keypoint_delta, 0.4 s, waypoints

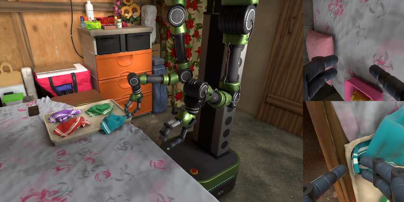R -147 657 1258, -38 91 -19, -81 -42 -41, 22, tips 0 -20 145, 12 19 147, -12 19 147. L 65 490 693, -65 64 -40, 54 76 35, 49, tips 0 34 145, 12 -32 146, -12 -33 146. Base. Camera 1192, 0 41 91, 100 0 0

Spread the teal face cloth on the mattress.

R500500500487493493513507507t500508500i500490500m500491500 L500500500502504501498497498t500500500i500500500m500500500 B500500500
